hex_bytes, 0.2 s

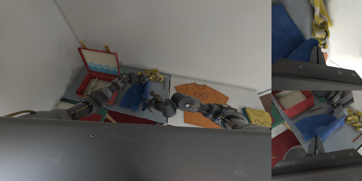R 83 612 254, -39 77 51, 65 -17 74, 5. L 107 697 504, 65 64 41, 54 -77 34, 2. Base. Head 3 61. Camera 803, 0 88 48, 100 0 0

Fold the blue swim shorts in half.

800800800800800800F0F800800800800800800FFF800800800800800
